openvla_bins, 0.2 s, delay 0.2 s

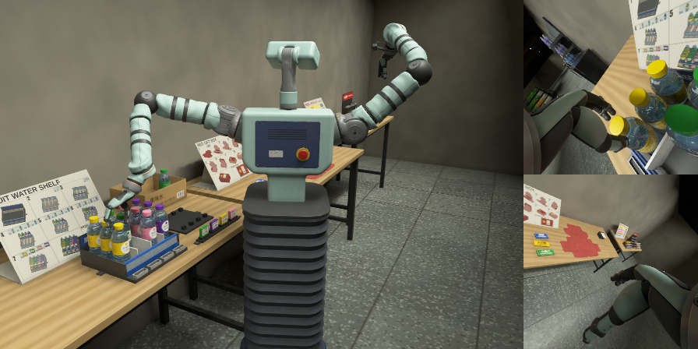R 531 -432 1869, 0 95 30, 7 -30 95, 81, tips 13 -10 103, 18 89 104, 3 90 105. L -480 163 1425, -1 96 28, 68 -20 71, 39, tips 13 -12 104, 18 -64 105, 3 -64 105. Base. Camera 759, 0 -95 -30

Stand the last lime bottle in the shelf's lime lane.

128 128 128 128 128 128 255 128 128 128 128 128 128 128 128 128 128 113 160 128 143 133 142 128 128 128 128 128 128 128 128 128 128 128 128
